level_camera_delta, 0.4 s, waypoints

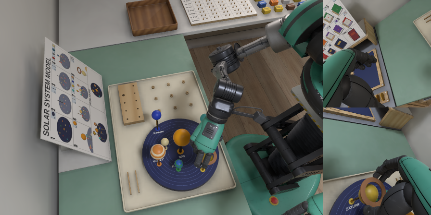R 128 751 312, 3 100 -2, -53 0 -85, 53, tips 15 13 124, 23 82 126, 6 82 125, -10 41 61, -21 40 55. L 294 591 111, 0 100 0, 94 0 35, 96, tips 15 12 123, 21 -106 124, 4 -106 125, -12 -107 122, -28 -104 102. Base. Camera 911, -1 84 54, 100 2 0

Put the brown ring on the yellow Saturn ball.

R501514500499500500485t500503500i500497500m500497499r500500500l500500500 L500500500
